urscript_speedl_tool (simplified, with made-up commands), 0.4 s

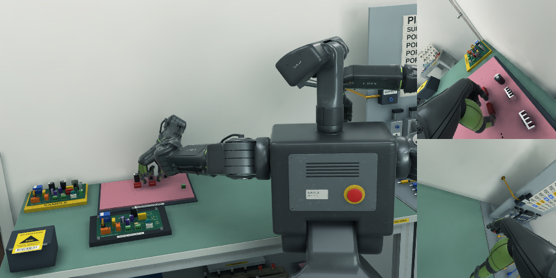R 374 506 1625, 0 100 0, 40 0 92, 96, tips 15 -12 123, 21 106 124, 4 106 125, -13 107 122, -28 104 102. L -257 702 1777, 1 100 -1, 98 0 18, 21, tips 15 -22 125, 15 -72 126, 7 -43 74, -9 -40 66, -21 -40 59. Base. Camera 1559, -2 30 95, 100 7 0

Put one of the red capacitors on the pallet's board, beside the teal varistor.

right: speedl(in_tool([0.000, 0.000, 0.000, 0.00, 0.00, 0.00]), a=5)
right: rq_move(0)
right: set_thumb([0.000, 0.000, 0.000])
right: set_index([0.000, 0.000, 0.000])
right: set_middle([0.000, 0.000, 0.000])
right: set_ring([0.000, 0.000, 0.000])
right: set_little([0.000, 0.000, 0.000])
left: speedl(in_tool([-0.001, 0.002, 0.009, 0.00, 0.00, 0.00]), a=5)
left: rq_move(199)
left: set_thumb([0.000, 0.000, 0.000])
left: set_index([0.000, 0.000, 0.000])
left: set_middle([0.000, 0.000, 0.000])
left: set_ring([0.000, 0.000, 0.000])
left: set_little([0.000, 0.000, 0.000])
set_base([0.000, 0.000, 0.000])
